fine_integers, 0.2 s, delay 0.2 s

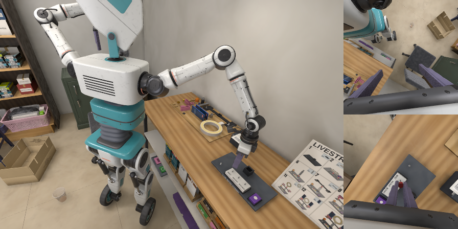R 39 -685 100, 0 1 -100, 98 -19 0, 16. L 339 282 472, 0 0 -100, 0 100 0, 128. Base. Camera -561 -524 720, 79 26 -56, 36 -93 6
3932,-68484,10016,-24160,-19967,-79,1642,33875,28153,47173,-4,31415,-24,12800,0,0,0

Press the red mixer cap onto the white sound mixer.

3765,-68718,8092,-24083,-20080,-53,848,33889,28179,47161,-4,31414,-4,12800,1,2,1
